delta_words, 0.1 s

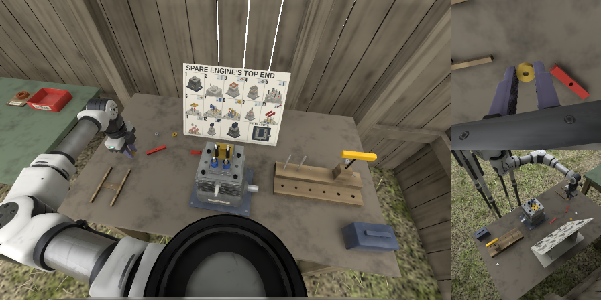R -367 630 445, 1 100 0, 15 0 99, 20. Base. Head 0 54. Camera 693, 0 81 59, 100 0 0

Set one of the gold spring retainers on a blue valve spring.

R right 57 up 33 near 23 tipnear 1 close 20 B500500500
